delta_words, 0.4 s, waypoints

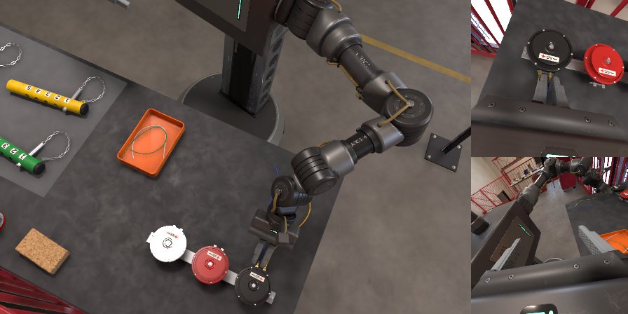R -184 675 754, 88 37 -29, -37 17 -91, 110. L 134 978 176, -28 75 -61, -91 0 41, 11. Base. Camera 1017, 7 90 42, 100 -8 0

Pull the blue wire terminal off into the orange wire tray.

R right 0 tipaway 0 L left 3 down 8 near 7 tipaway 0 B500500500
